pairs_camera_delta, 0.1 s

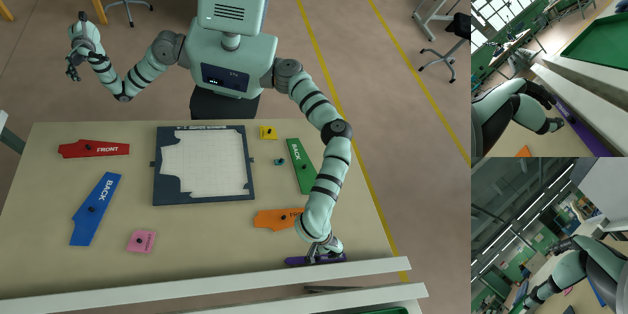R -416 -260 685, 81 51 -28, -58 67 -47, 81, tips 13 -10 103, 18 89 104, 3 89 105. L 283 307 756, -8 62 78, -99 -11 -2, 24, tips 12 -21 104, 20 -57 105, 5 -57 105. Base. Camera 1692, 11 -47 -88

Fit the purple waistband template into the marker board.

R: position x=+0 y=+0 z=+0 | L: position x=-3 y=+15 z=+25 rotation rx=+7.3 ry=-0.7 rz=+1.2 grip=-1 thumb thumb_x=+0 thumb_y=+0 thumb_z=+1 middle middle_x=+0 middle_y=+0 middle_z=+0 | base forward=+0 left=+0 turn_left=+0.0
